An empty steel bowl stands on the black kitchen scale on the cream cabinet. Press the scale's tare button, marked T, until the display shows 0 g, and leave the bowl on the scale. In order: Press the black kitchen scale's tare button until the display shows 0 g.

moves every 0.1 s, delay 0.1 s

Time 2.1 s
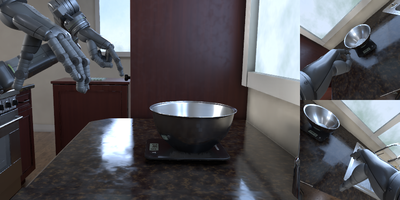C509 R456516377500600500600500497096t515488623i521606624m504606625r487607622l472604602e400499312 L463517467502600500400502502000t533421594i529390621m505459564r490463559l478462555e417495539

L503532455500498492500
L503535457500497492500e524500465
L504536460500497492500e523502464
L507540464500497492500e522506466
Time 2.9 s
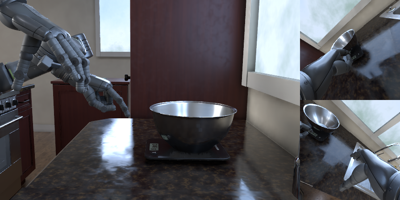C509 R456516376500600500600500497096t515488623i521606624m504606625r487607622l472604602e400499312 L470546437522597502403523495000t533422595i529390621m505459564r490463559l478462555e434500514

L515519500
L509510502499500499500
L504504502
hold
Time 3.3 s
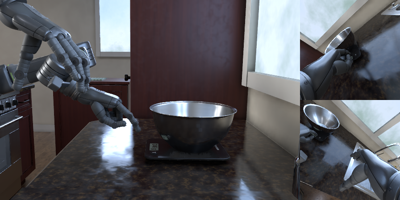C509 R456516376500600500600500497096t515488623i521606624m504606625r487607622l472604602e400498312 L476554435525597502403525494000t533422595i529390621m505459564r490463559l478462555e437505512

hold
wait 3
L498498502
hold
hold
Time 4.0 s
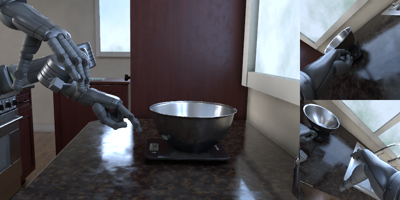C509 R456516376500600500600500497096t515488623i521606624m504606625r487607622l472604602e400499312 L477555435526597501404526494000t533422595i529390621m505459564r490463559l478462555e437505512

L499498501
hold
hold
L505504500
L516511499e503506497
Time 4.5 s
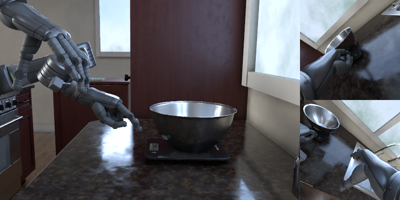C509 R456516376500600500600500497096t515488623i521606624m504606625r487607622l472604602e400499312 L477555436526597501404526494000t533422595i529390621m505459564r490463559l478462555e437505513

L522517498e505510493
L521518499e505511493
L514516499e504510495
L508514500
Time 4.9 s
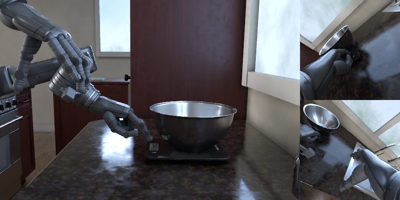C509 R456516376500600500600500497096t515488623i521606624m504606625r487607622l472604602e400499312 L485561435525597502404526494000t533422595i529390621m505459564r490463559l478462555e439508511

L504513500
L501513501
L500512501
L499510501
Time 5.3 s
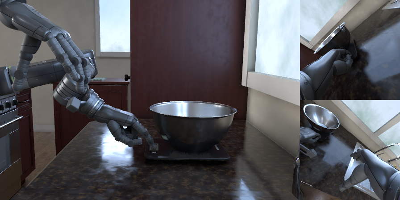C509 R456516376500600500600500497096t515488623i521606624m504606625r487607622l472604602e400498312 L487567434526597501404526494000t533422595i529390621m505459564r490463559l478462555e440512510

L499509501
L499507501
L499506501
Li500502501
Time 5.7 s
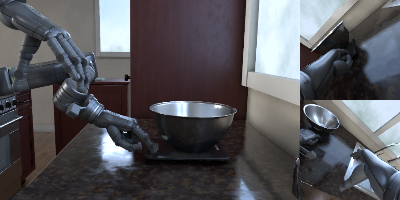C509 R456516376500600500600500497096t515488623i521606624m504606625r487607622l472604602e400498312 L487569434527596501404527494000t533422595i529388621m505459564r490463559l478462555e440514510

L498497501i500503501
L495487501501501503500i500504501
L488474501501501505500e495482505
L478462502500501506500i500503501e492475507
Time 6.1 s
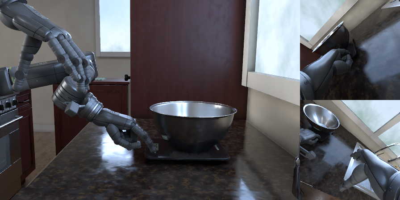C509 R456516376499600500600501497096t515488623i521606624m504606625r487607622l472604602e400498312 L486567434525597502403525495000t533422595i529390621m505459564r490463559l478462555e440514510

L470456505500501505500i500500501e490473509
L466456509500502504500i500499500e487474513
L466459513500502504500
L466460518500501504500
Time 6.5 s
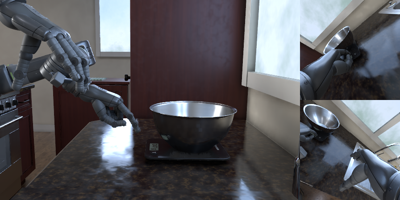C509 R456516376500600500600500497096t515488623i521606624m504606625r487607622l472604602e400499312 L476554436520598501402520496000t533422595i529391622m505459564r490463559l478462555e436504513

L466462522500501504500
L468463525500501504500
L473468525
L480475522500500502500
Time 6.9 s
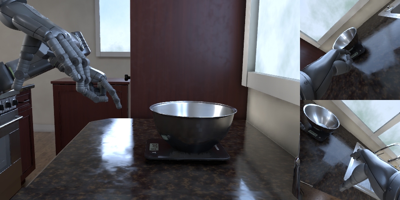C509 R456516376500600500600500497096t515488623i521606624m504606625r487607622l472604602e400498312 L462537444515599501401515498000t533422595i529390621m505459564r490463559l478462555e430497522

L487484514e488492513
L494492507500500501500
hold
hold
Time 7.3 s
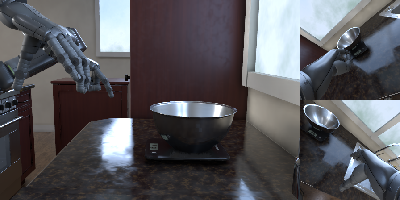C509 R456516377500600500600500497096t515488623i521606624m504606625r487607622l472604602e400499312 L458532449514599500401514498000t533422595i529390621m505459564r490463559l478462555e425494528

L499499500
hold
hold
L499499500
L499499500
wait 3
Lt499508509i499500500m500502505r500500501
Lt496530525i496502502m500499527r500504514l501503505
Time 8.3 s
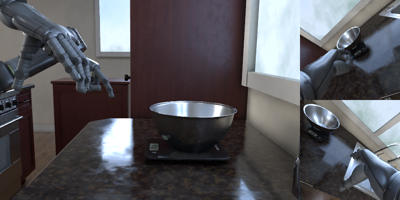C509 R456516377500600500600500497096t515488623i521606624m504606625r487607622l472604602e400499312 L458532449513599501401513498000t533422595i529390621m505459564r490463559l478462555e425494528

Lt490567531i494503503m499470554r499488549l501502528
Lt487575519i494504502m499446552r497450561l497477550
Lt487552504m499439529r498433544l491439542
Lt491530495r499450513l493438518
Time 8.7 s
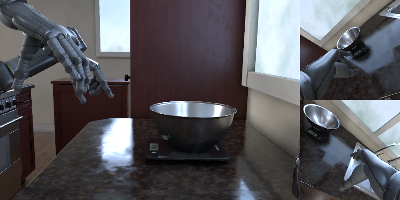C509 R456516377500600500600500497096t515488623i521606624m504606625r487607622l472604602e400499312 L458532449513599501401513498053t524482628i523394624m504434618r489450609l478464587e425494528

Lm500482500l497458496
Lr500488498l500483494
Lm500497500
Ll501497499
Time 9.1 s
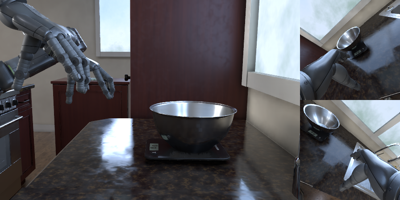C509 R456516377500600500600500497096t515488623i521606624m504606625r487607622l472604602e400499312 L458532449513599501401513498096t515511623i521398626m504395626r488399623l471398604e425494528

hold
hold
hold
hold
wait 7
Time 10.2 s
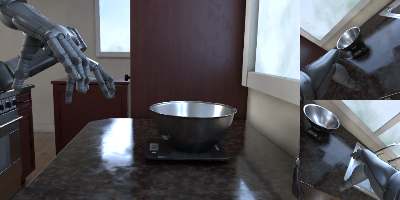C509 R456516377500600500600500497096t515488623i521606624m504606625r487607622l472604602e400499312 L458532449513599501401513498096t515512623i521398626m504394625r488393622l473397603e425494528

hold
hold
hold
hold
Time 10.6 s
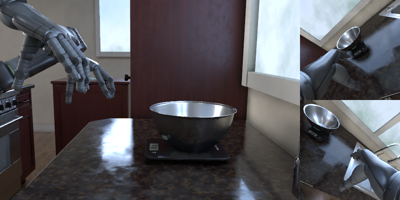C509 R456516377500600500600500497096t515488623i521606624m504606625r487607622l472604602e400499312 L458532449513599501401513498096t515512623i521398626m504394625r488393622l473397603e425494528

hold
hold
hold
hold
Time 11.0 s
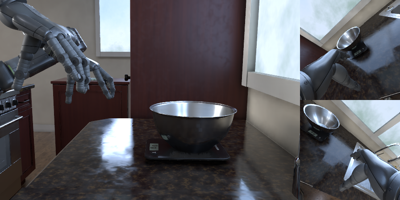C509 R456516377500600500600500497096t515488623i521606624m504606625r487607622l472604602e400499312 L458532449513599501401513498096t515512623i521398626m504394625r488393622l473397603e425494528

hold
hold
hold
hold
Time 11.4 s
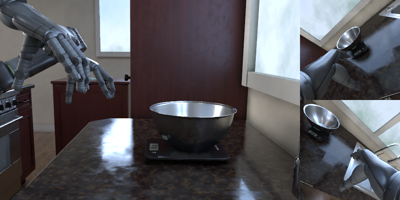C509 R456516377500600500600500497096t515488623i521606624m504606625r487607622l472604602e400499312 L458532449513599501401513498096t515512623i521398626m504394625r488393622l473397603e425494528

hold
hold
hold
hold
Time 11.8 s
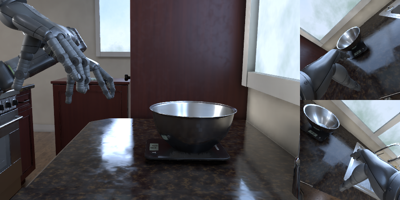C509 R456516377500600500600500497096t515488623i521606624m504606625r487607622l472604602e400499312 L458532449513599501401513498096t515512623i521398626m504394625r488393622l473397603e425494528

hold
hold
hold
hold
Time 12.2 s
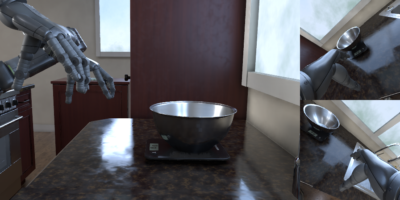C509 R456516377500600500600500497096t515488623i521606624m504606625r487607622l472604602e400499312 L458532449513599501401513498096t515512623i521398626m504394625r488393622l473397603e425494528

done
